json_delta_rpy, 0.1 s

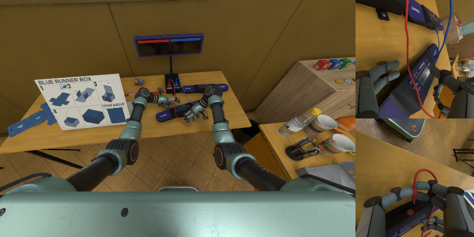R 540 -66 28, -18 50 -85, -40 75 53, 3, tips 0 -11 128, 12 9 130, -12 9 131. L 669 17 50, 31 -75 -59, -27 -66 70, 59, tips 0 39 137, 12 -37 138, -12 -38 138. Base. Head 0 55. Camera 126 0 650, 57 0 -82, 0 -100 0

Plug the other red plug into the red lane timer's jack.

{"right": {"position": {"x": 2.5, "y": 0.0, "z": -1.0}, "grip": 0.00}, "left": {"position": {"x": 3.9, "y": -10.6, "z": 0.0}}}
